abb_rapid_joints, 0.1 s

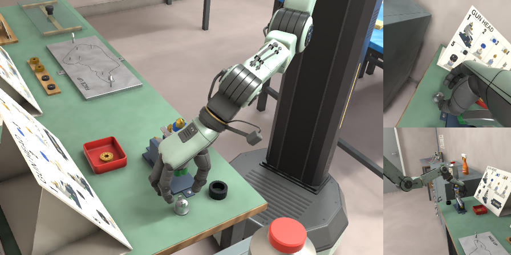R joints -12 30 69 -24 -71 43, 761 78 66, -1 1 -100, 87 -49 -1, 44, tips 19 25 149, 30 88 150, 8 88 150, -14 48 80. Torso joints 684. Base. Camera 1302 503 747, -64 -48 -60, -63 77 5
MoveAbsJ [-12.0,29.7,68.6,-24.4,-70.8,43.5], vmax, fine, tool0;
g_MoveTo 43.8;
Set_thumb [19.3,24.9,148.7];
Set_index [30.3,87.8,150.3];
Set_middle [8.1,87.8,150.1];
Set_ring [-13.5,48.5,79.6];
Set_torso [683.8];
Set_base [0.0,0.0,0.0];

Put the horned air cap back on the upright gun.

MoveAbsJ [-12.1,29.7,67.1,-24.7,-69.3,44.4], vmax, fine, tool0;
g_MoveTo 43.5;
Set_thumb [19.3,24.7,149.1];
Set_index [30.3,87.9,150.3];
Set_middle [8.1,87.9,150.3];
Set_ring [-13.8,48.5,80.1];
Set_base [-0.1,0.0,0.0];
